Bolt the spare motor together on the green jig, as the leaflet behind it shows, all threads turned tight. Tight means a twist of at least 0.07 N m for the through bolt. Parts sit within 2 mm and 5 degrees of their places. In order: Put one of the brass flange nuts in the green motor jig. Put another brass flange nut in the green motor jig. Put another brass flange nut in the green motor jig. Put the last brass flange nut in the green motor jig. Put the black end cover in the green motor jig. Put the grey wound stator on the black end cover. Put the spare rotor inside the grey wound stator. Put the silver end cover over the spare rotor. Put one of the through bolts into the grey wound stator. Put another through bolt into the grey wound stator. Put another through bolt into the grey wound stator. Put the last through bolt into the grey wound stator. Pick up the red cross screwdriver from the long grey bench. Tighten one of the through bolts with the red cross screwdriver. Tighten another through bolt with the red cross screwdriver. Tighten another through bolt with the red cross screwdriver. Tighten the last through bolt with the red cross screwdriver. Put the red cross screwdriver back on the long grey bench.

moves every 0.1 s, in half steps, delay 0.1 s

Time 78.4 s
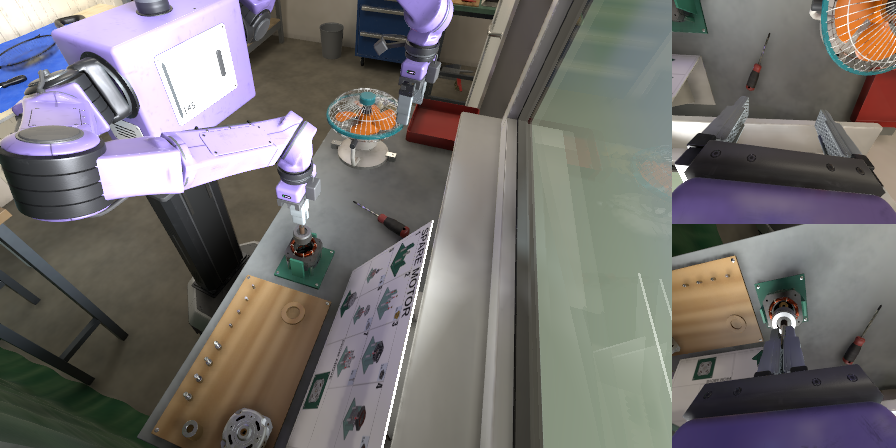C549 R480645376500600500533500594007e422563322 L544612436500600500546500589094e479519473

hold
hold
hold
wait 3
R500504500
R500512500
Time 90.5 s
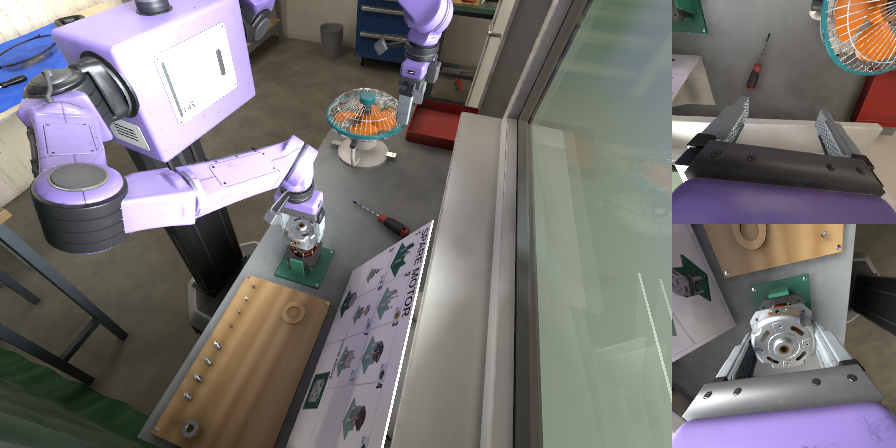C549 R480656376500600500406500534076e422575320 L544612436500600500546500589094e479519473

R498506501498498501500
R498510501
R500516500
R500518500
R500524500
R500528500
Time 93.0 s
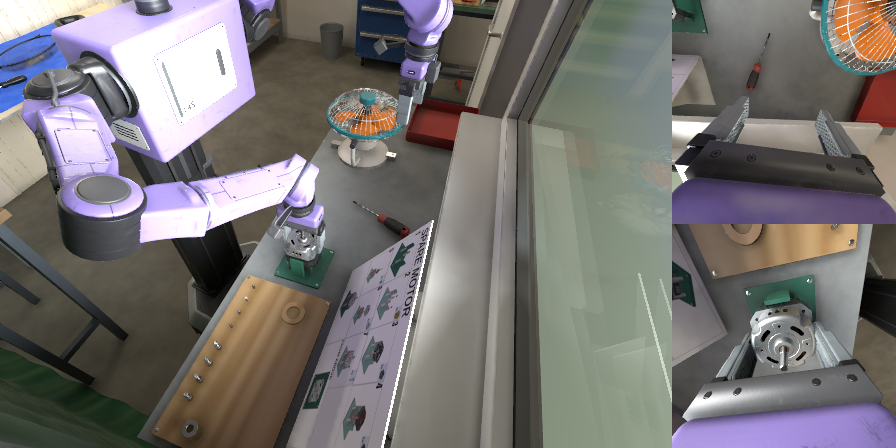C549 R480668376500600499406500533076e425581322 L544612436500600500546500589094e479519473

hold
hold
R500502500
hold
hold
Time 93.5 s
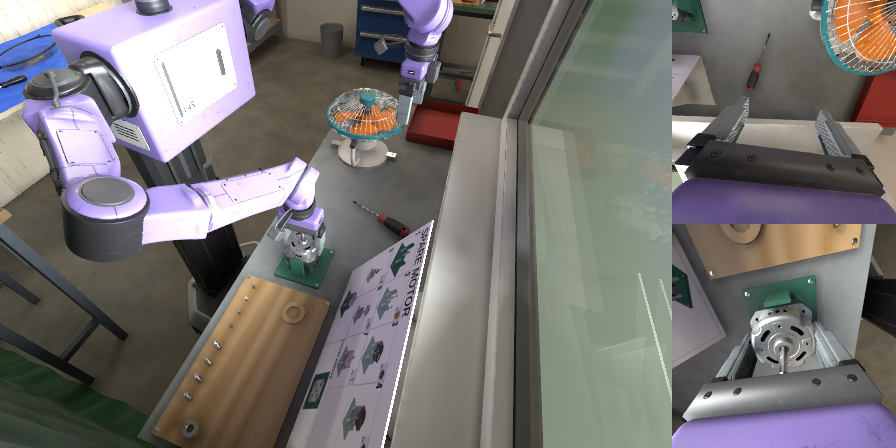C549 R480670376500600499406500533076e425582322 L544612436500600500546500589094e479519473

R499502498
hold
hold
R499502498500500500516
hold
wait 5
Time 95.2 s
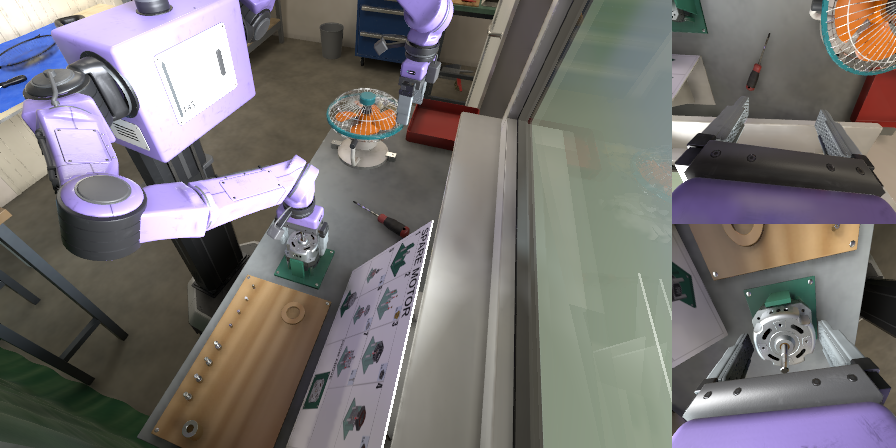C549 R480667376500600499406500533092e425581322 L544612436500600500546500589094e479519473

R500420500e486462492
R500414500e487454494
R485426484500508500500e472460487
R461454455500518500500e440476471
R436488426500528500500e407492458
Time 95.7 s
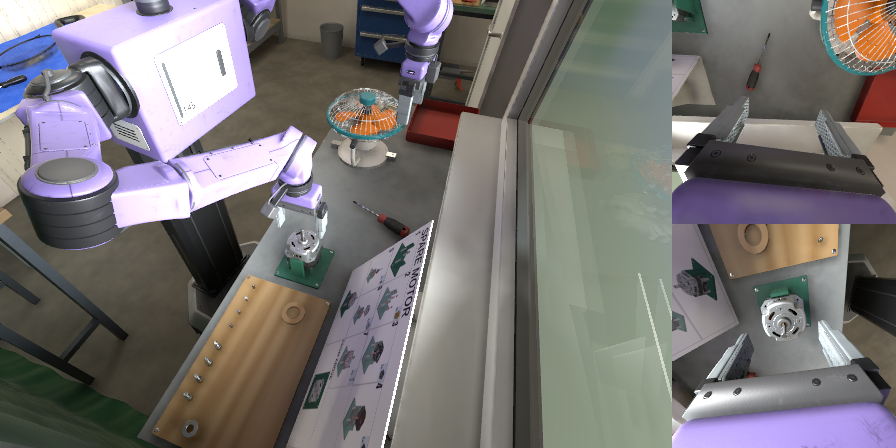C549 R479650374500600499406500535092e421572320 L544612436500600500546500589094e479519473

R421516410501534502500e392508458
R417530405501538502460e383518463
R416538403501538502460
R418540403500538500460
R417540405500536500467
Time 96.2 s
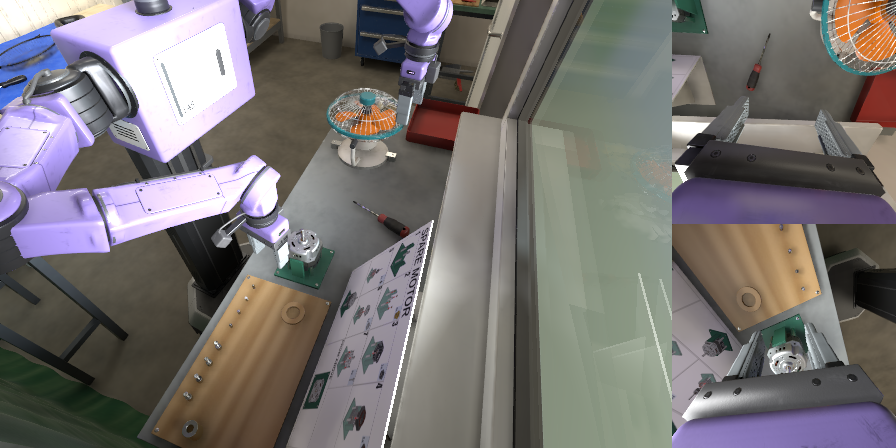C549 R462654355500600500419500558052e398574311 L544612436500600500546500589094e479519473

R417538405500538500500
R416538403498538501500
R418538403498538501500
R418538403498538501500
R420540406498536501500
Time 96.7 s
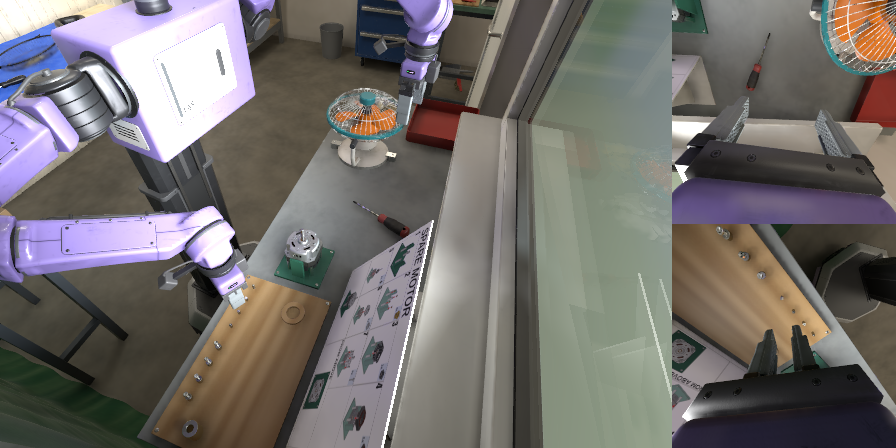C549 R445662333501600500438500579024e371578311 L544612436500600500546500589094e479519473

R423546409501534502500
R438552427500528500500
R461552453498518501500
R481542479498508501500
R495524493
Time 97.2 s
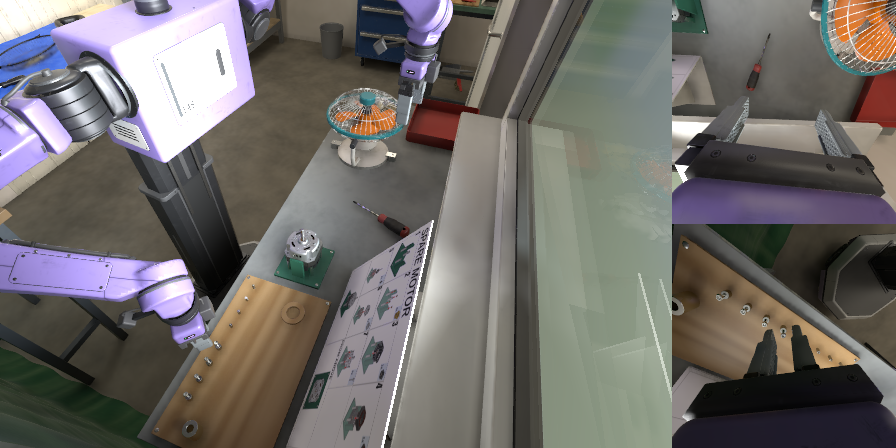C549 R431673317500600500456500590024e355582316 L544612436500600500546500589094e479519473

hold
hold
hold
hold
hold
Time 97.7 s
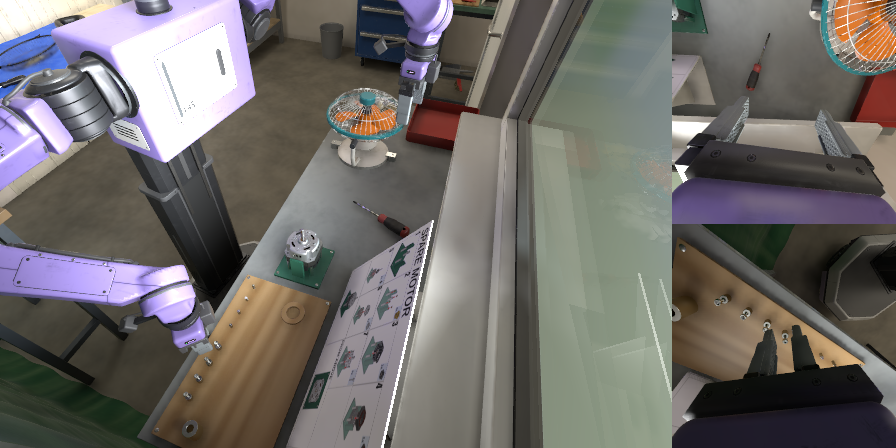C549 R431675317500600500457500590024e356582316 L544612436500600500546500589094e479519473

hold
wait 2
R511504507500500500494
R523510510
R537518514
R540522515
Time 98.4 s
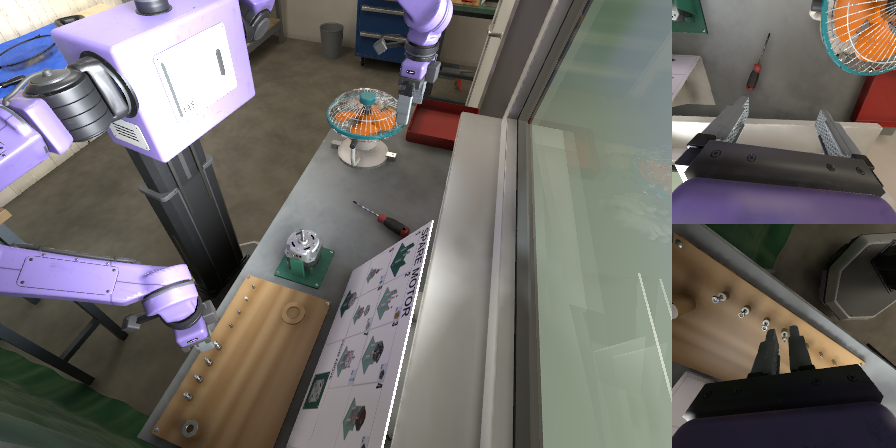C549 R432675318500600500457500590018e358582315 L544612436500600500546500589094e479519473

R530522512
R515520507
R505514502
hold
hold
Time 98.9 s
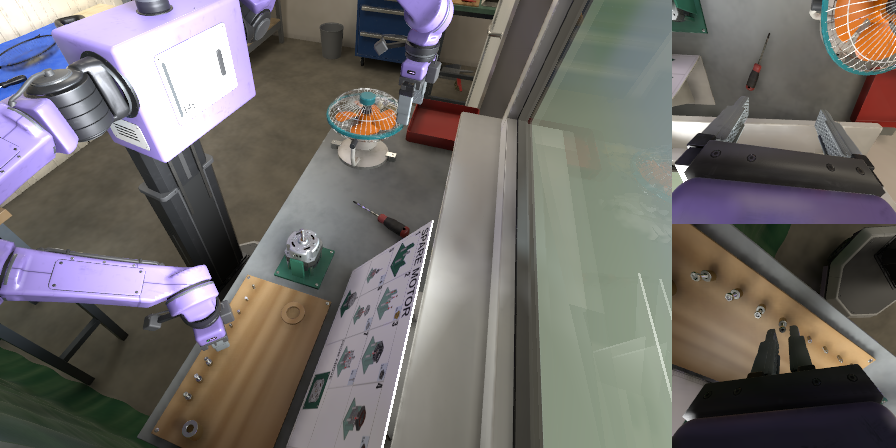C549 R438680320500600500457500590018e367581312 L544612436500600500546500589094e479519473

hold
R500500500500500500482
hold
hold
hold
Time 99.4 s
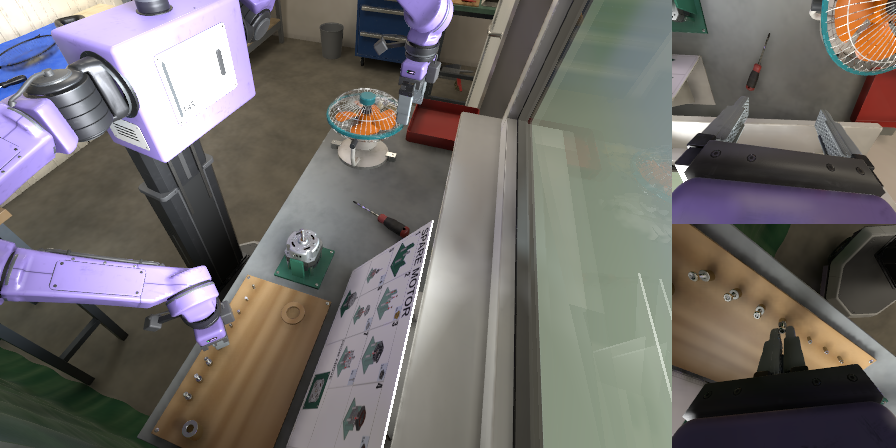C549 R438680320500600500457500590008e367581312 L544612436500600500546500589094e479519473

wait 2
R500482500
R503462503
R514440514
R527430531
R549436556e534490494
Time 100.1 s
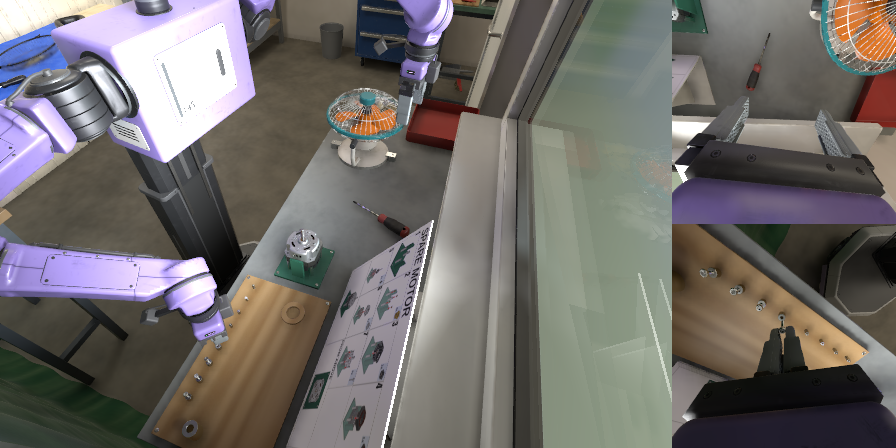C549 R439673321500600500457500590008e365581312 L544612436500600500546500589094e479519473

R568448577e567488485
R579458590e593486480
R582462593e604482486
R582462593e609480493
R582462593e611478501
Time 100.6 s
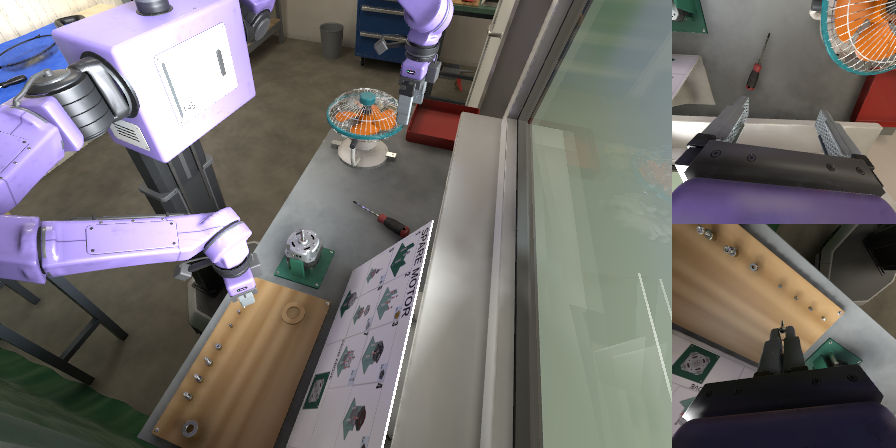C549 R454663338500600499457500590008e379578310 L544612436500600500546500589094e479519473

R582460593e615478510
R582460593
R582460593
R582462593
R580462594e605478541
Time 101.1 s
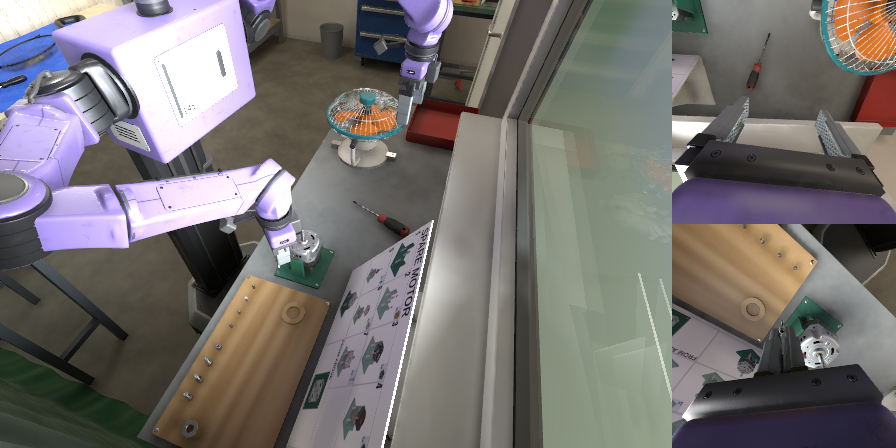C549 R472654359500600500457500590008e405572313 L544612436500600500546500589094e479519473

R580464594e602482549
R580478592e601490558
R575502585e594502561
R556540564e572524550
R533572537e546542532
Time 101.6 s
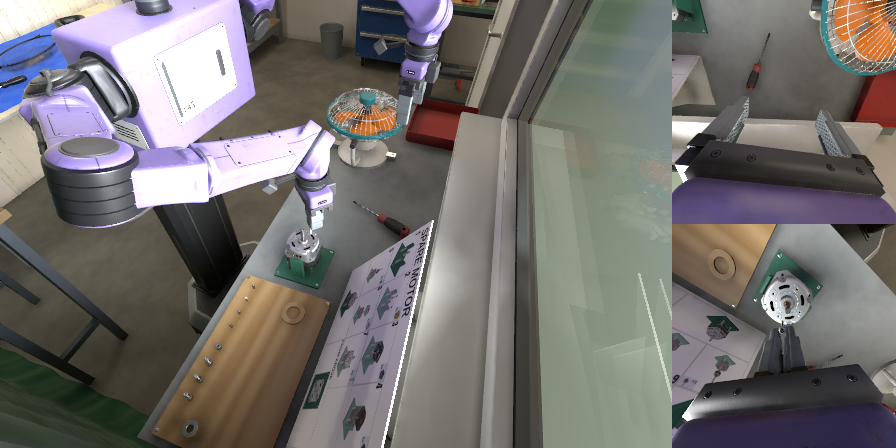C549 R489650379499600500457500590008e428568324 L544612436500600500546500589094e479519473

R514576514e523542515
R503558501e511534507
R499532496
hold
hold
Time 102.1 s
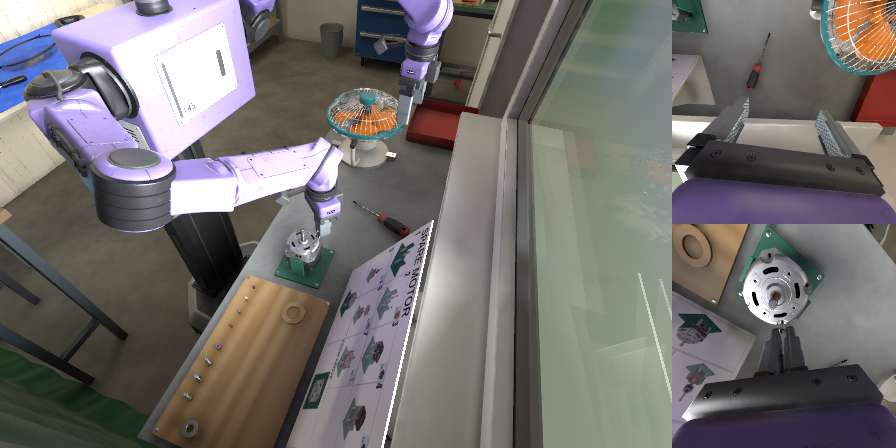C549 R492662382500600500457500590008e434575329 L544612436500600500546500589094e479519473

hold
hold
hold
hold
hold
hold
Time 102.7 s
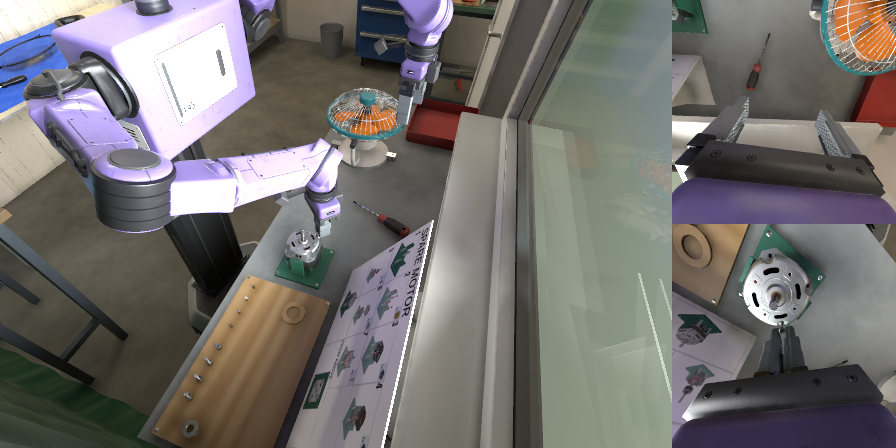C549 R492662382500600500457500590008e434576329 L544612436500600500546500589094e479519473

R501504502
R501508502
R501510502
R498510501
R498508501
R498506501
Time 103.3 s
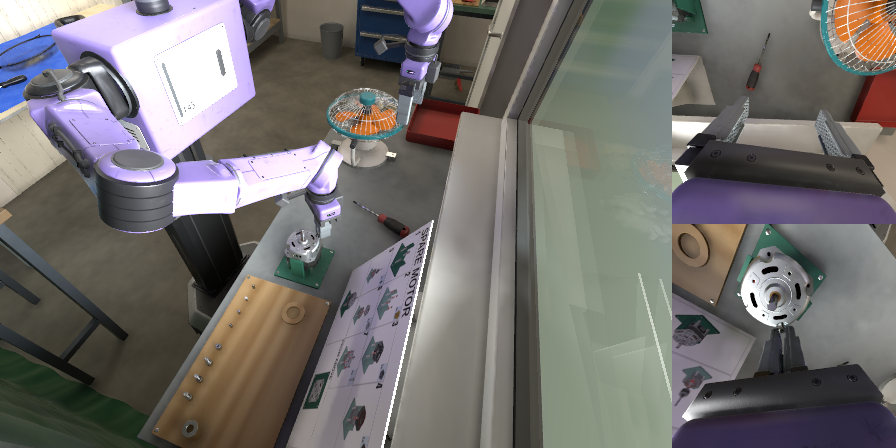C549 R492664382500600500457500590008e435576329 L544612436500600500546500589094e479519473

R500504500
hold
hold
hold
R500510500
R500520500
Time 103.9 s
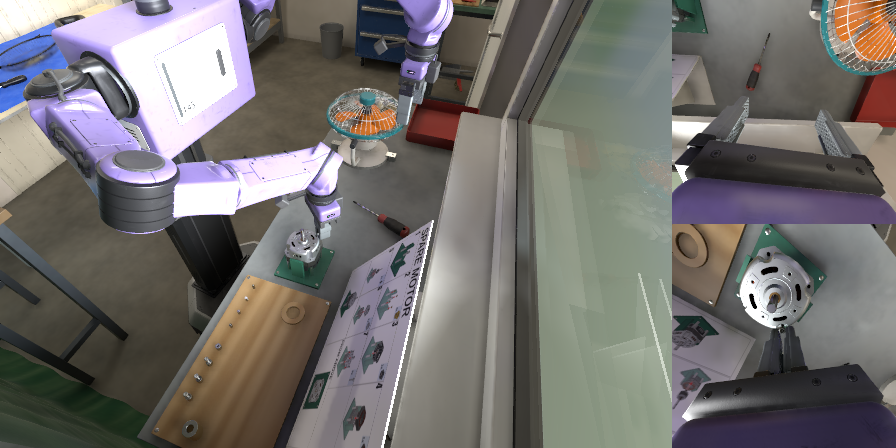C549 R492664382500600500457500590008e435577329 L544612436500600500546500589094e479519473

R500528500
R500526500
R500520500
R498514501
R500508500e500510500
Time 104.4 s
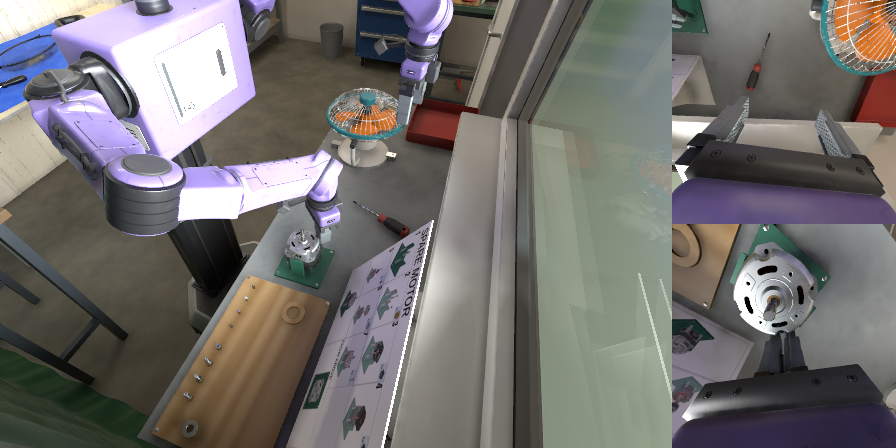C549 R492669382500600500457500590008e436579330 L544612436500600500546500589094e479519473

Re500510500
hold
hold
hold
R500504500500500500510
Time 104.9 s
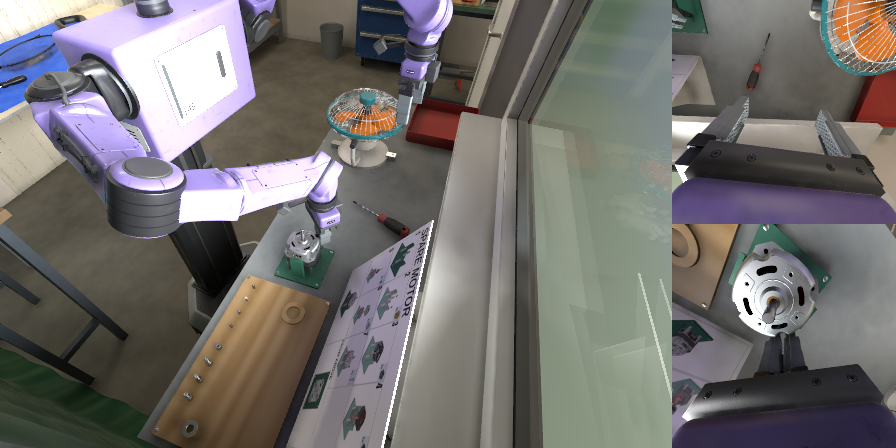C549 R492670382500600500457500590008e435580330 L544612436500600500546500589094e479519473

R500504500500500500508
hold
hold
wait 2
R498498501
R501484502
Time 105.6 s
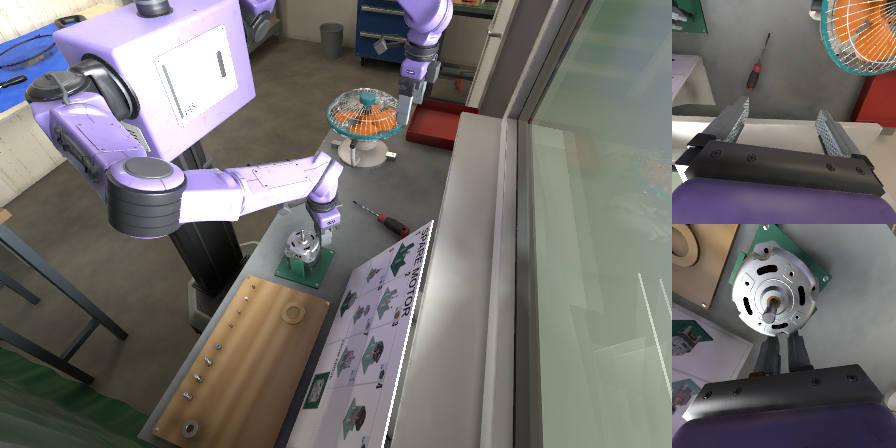C549 R492670382500600500457500590016e436580330 L544612436500600500546500589094e479519473

R503462503
R503428503e493464494
R499404498e485448489
R481398479500502500500e464444473
R460412457500506500500e442448460
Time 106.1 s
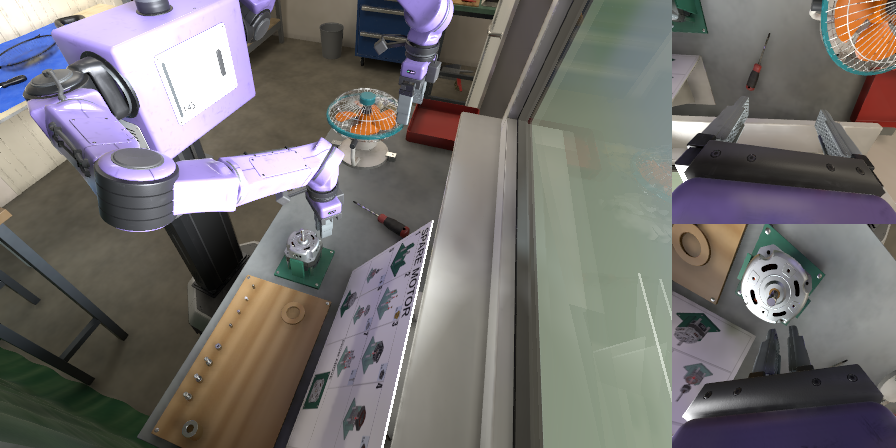C549 R492660382500600500457500590016e434575329 L544612436500600500546500589094e479518473

R438450432500508500500e417470444
R423490416501510502500e405492440
R413518407501510502500e397510443
R412528403501510502508e388514448
R410532404501510502500e380520454
